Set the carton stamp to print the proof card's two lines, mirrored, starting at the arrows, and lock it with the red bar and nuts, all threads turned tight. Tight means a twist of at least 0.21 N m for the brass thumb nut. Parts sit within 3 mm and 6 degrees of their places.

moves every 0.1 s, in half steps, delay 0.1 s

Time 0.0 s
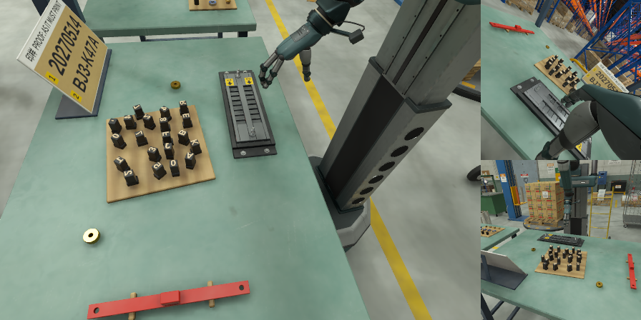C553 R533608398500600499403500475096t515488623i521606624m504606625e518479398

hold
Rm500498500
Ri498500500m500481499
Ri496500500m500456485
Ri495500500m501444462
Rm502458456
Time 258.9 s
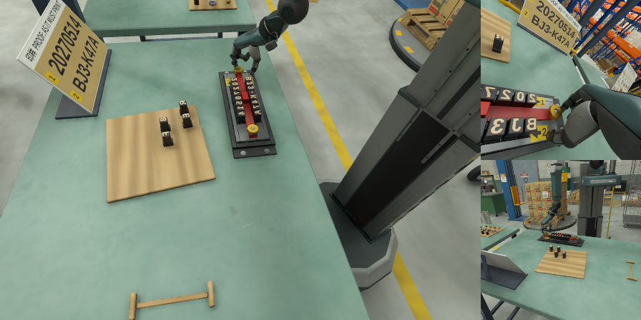C553 R507626436500600500414500551023t515522624i515576626m506543574e546486417

R453500505500496500500i500496500
R445500486500492500500i500500499
R450500470500490500500i500502500
R471498463500490500500t503504500
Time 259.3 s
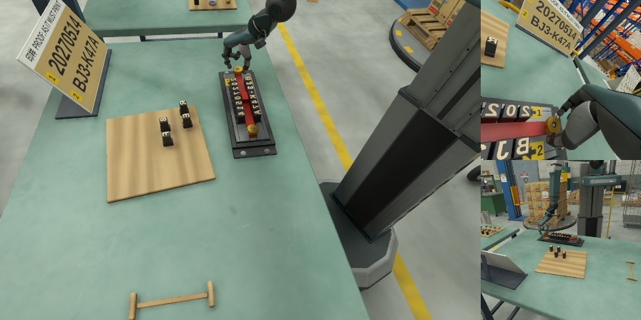C553 R499626436500600500412500548027t511515625i515570625m506543574e545488416

R493500466501492502500t505510499
R522502478501498502500t503509499
R549500495500504500500t501503500
R556498515500508500500t500499500
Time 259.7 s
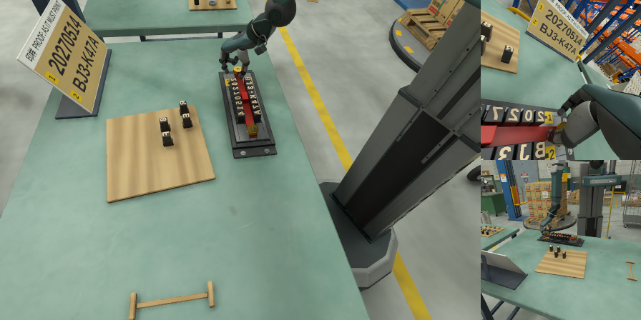C553 R500626430500600500411500545019t516523624i515572625m506543574e543487412

R550500530500512500500
R531502538499512498500
R509502535499508498500i499488499
R478500522500502500500i500489499
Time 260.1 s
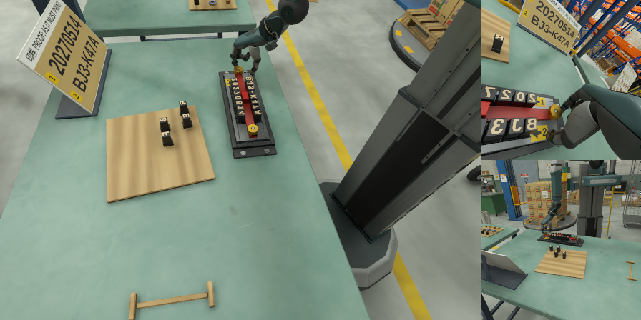C553 R507626436500600500414500551023t516522624i515576626m506543574e546486417

R453500505500496500500i500496500
R445500486499492498500i501500500
R453500471500488500500i500502500
R471498463501490502500t503504500
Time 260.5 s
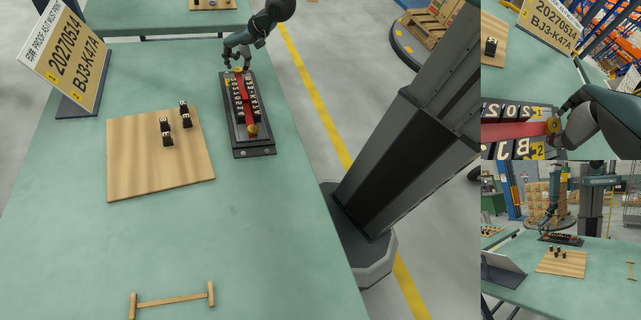C553 R499626436501600500412501548027t512515624i515571625m506543574e545488416

R489500466501492502500t504510500
R499502479t502509500
Rt500502500
R501498497
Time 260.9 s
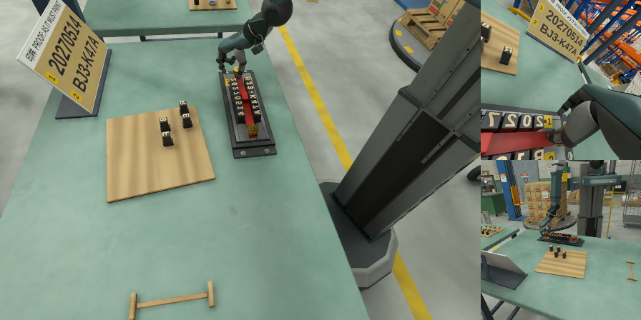C553 R496626430500600500410500544019t516523624i515572625m506543574e543488412

hold
hold
hold
R525500500500502500500
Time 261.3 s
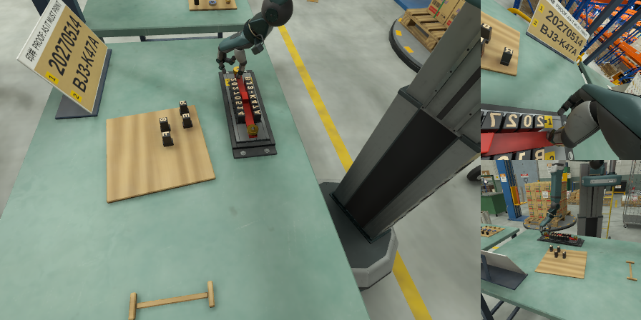C553 R496626430500600500410500544020t515522624i515572625m506543574e543488411

R549500503500506500500
R556500517500510500500
R548500531500512500500
R531502538499510498500
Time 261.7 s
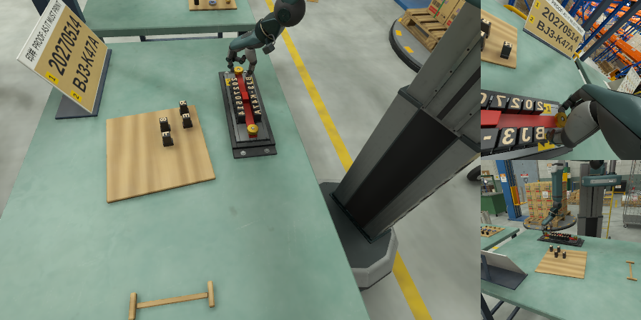C553 R505626432499600500412499548024t515522624i516580626m506543574e544486414

R512502536499508498500i500488499
R478500524500502500500i501488499
R451500505500496500500i500496500
R444500485500490500500i500500501
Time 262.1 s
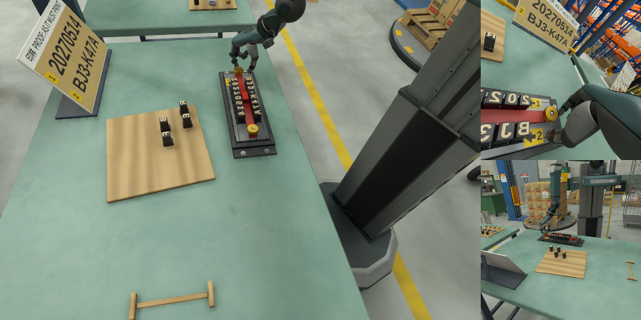C553 R504626438500600500414500551020t515522624i515570625m506543574e546487418

R452500469500488500500i500502500
R472498465500490500500i500501500
R493500466501494502500t505509500
R522500478t503508499
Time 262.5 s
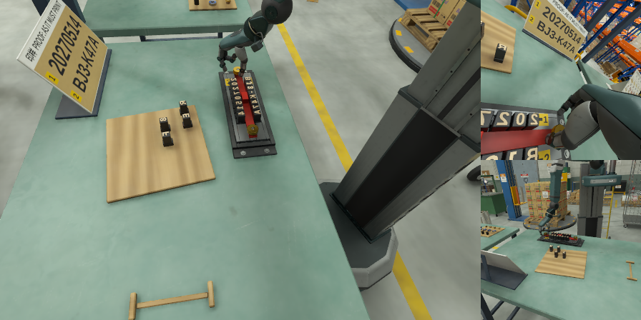C553 R497626432500600500411500545024t514519625i515571625m506543574e543488413

R549500495500504500500t501502500
R556500515500510500500
R548500531500512500500t499499500
R531502538499510498500t499499500
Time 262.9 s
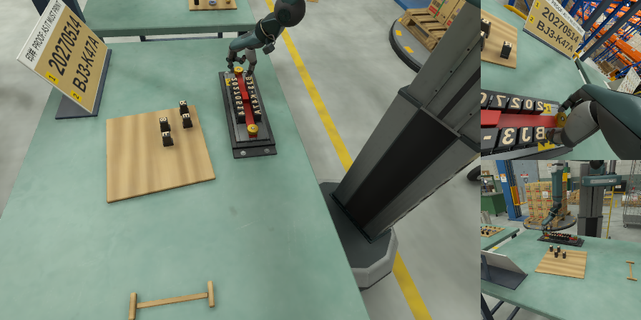C553 R505626432499600500412499548024t516523625i516580626m506543574e544487414

R512502536499508498500i499488499
R480500521499502498500i500489499
R453500505500496500500i500496500
R445500486500492500500i500501500
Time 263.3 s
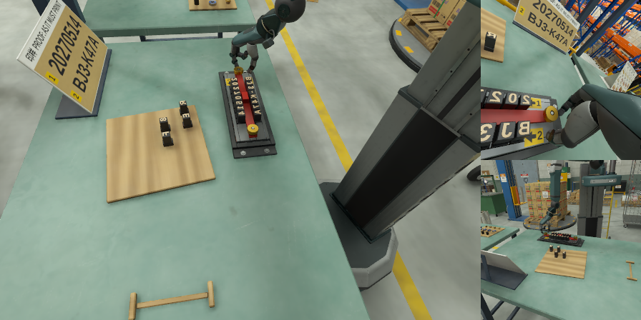C553 R504626437500600500414500551020t515522624i515570625m506543574e546487418

R451500472500488500500
R471498463500490500500
R493500465501494502500t505510499
R522500478t503509499
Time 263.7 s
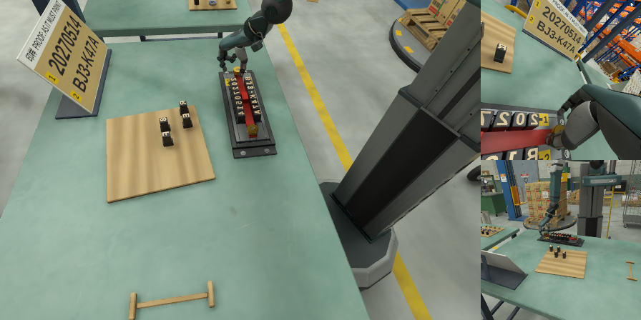C553 R497626431500600500411500545024t514519625i515572625m506543574e543488413

R549500495500504500500t501502500
R556500515500508500500
R548500531500512500500t499498500
R531502538499512498500i499494499
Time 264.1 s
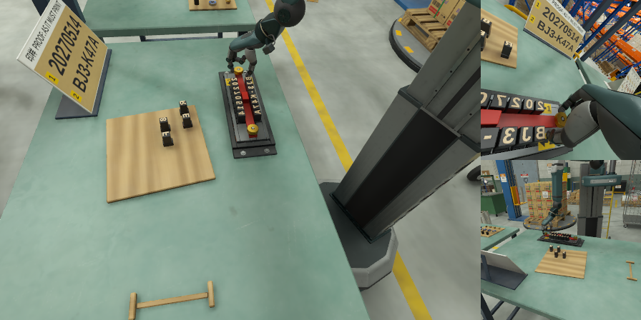C553 R505626432499600500412499548024t516523624i516580626m506543574e544487414

R512502536499508498500i500488499
R480500523500502500500i501488499
R453500505500496500500i500496500
R444500485500490500500i499500500
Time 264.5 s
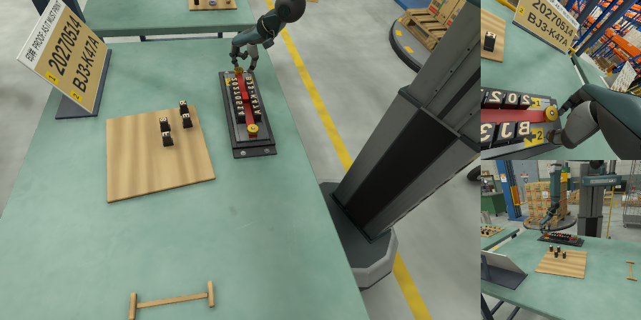C553 R504626438500600500414500551020t515522624i515570625m506543574e546487418

R450500470500488500500i500502500
R472498465500490500500t503504500i500502500
R493500466501494502500t505509500
R522500478t503508500
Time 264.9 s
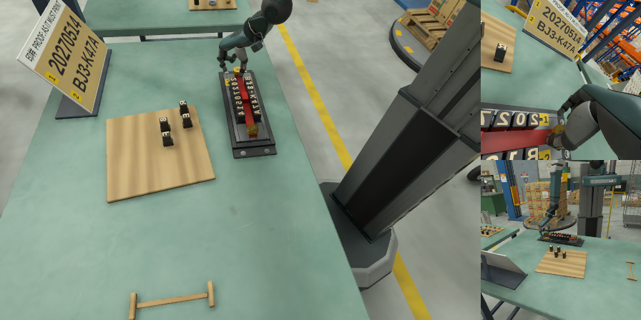C553 R497626432500600500411500545024t514519624i515571625m506543574e543488413

R549500495500504500500t501502500
R556500515500510500500
R550500530500512500500
R531502538499510498500t499499500
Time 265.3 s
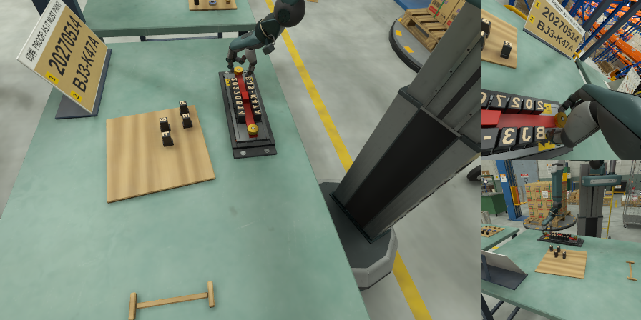C553 R505626432499600500412499548024t516523624i516580626m506543574e544487414

R512502536499508498500i499488499
R480500521500502500500i500488499
R453500505500496500500i500496500
R443500487499492498500i501500500
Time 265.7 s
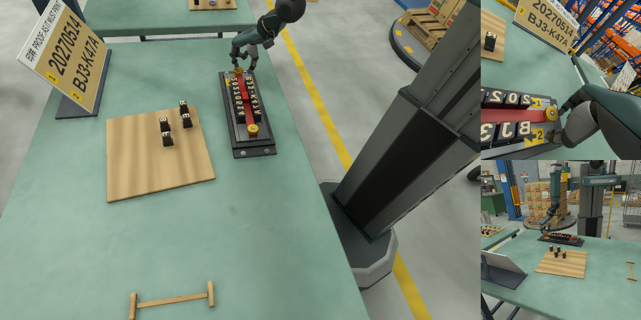C553 R504626437500600500414500551020t515522624i515570625m506543574e546487418

R451500472500488500500i500502500
R471498463501490502500
R489500466501494502500t505510499
R499500479500496500500t504509499
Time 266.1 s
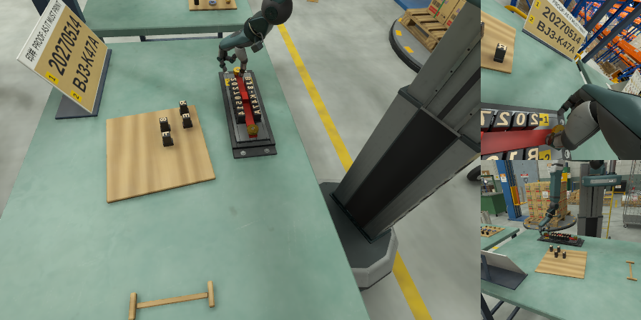C553 R496626431500600500411500545024t514519625i515572625m506543574e543488413

R501500491t501502500
hold
hold
R525500500500502500500t499499500
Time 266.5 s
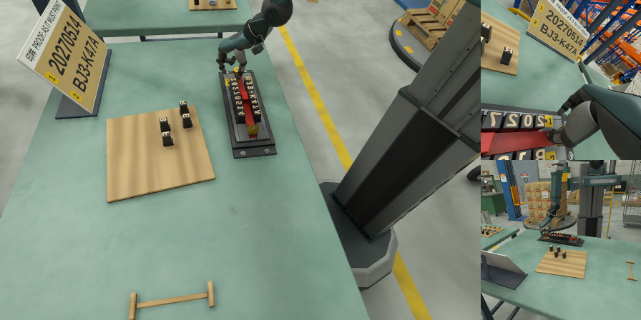C553 R496626430500600500410500544020t516523624i515572625m506543574e542488411

R549500503500506500500
R556500517500510500500
R548500531500510500500
R531502538500510500500
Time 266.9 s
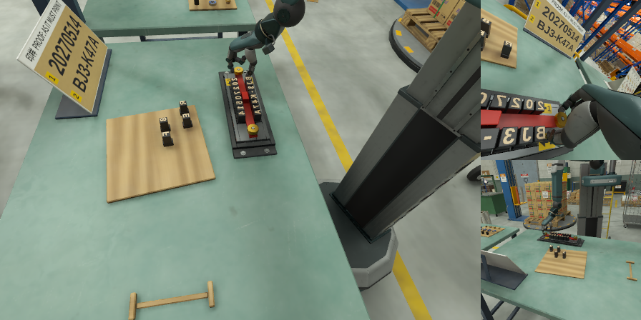C553 R504626431500600500412500547023t515522624i516577626m506543574e544487414

R512502536499508498500i500488499
R480500523499502498500i501488499
R453500505500496500500i500496500
R444500485500492500500i500500501
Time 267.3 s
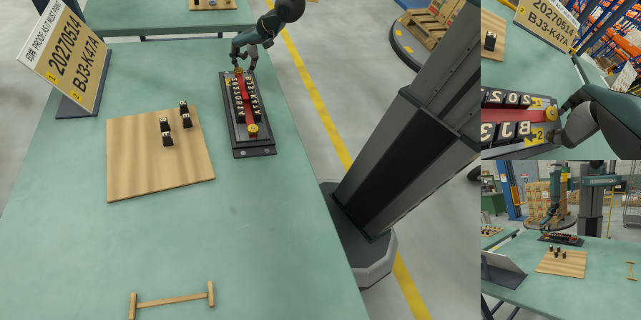C553 R504626438500600500414500551020t515522624i515570625m506543574e546487418

R451500472500490500500i500502500
R472498465501490502500i500501500
R493498466501492502500t505509500
R522500478500498500500t503508499
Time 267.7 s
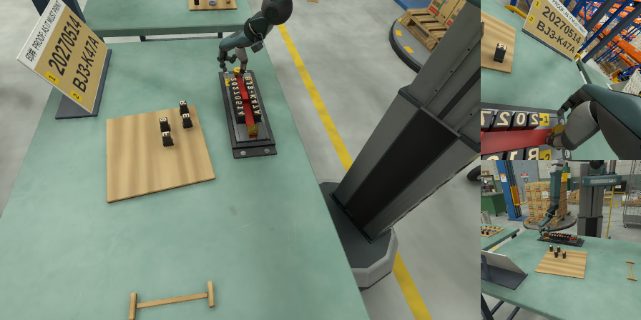C553 R497626432500600500411500545024t514519625i515572625m506543574e543489413

R547500495500504500500t501502500
R556500515500508500500
R550500530500512500500t499498500
R531502538500510500500t499499500
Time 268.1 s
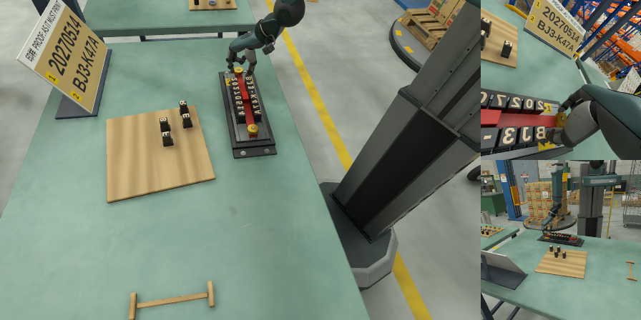C553 R505626432500600500412500548024t516523624i516580626m506543574e544487414

R510502537499508498500i499488499
R480500523499502498500i500488499
R453500505500496500500i500495499
R444502485500492500500i499500500
